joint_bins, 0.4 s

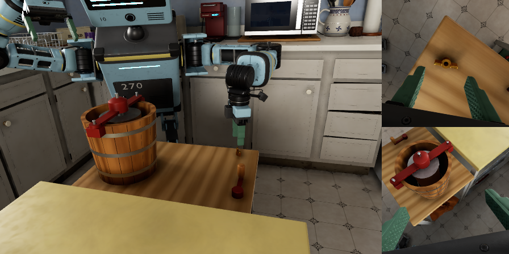R joints 144 54 -47 119 -77 102 30, 439 -220 414, 55 33 -77, 63 -77 11, 110. L joints 129 57 -93 98 -89 88 130, 549 334 67, 0 -1 -100, 100 -1 0, 58. Torso joints 243. Base. Camera 1367 116 477, -91 7 -40, 10 99 -5

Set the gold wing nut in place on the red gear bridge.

128 128 128 128 128 128 128 255 125 129 127 127 126 125 130 134 128 128 128 128
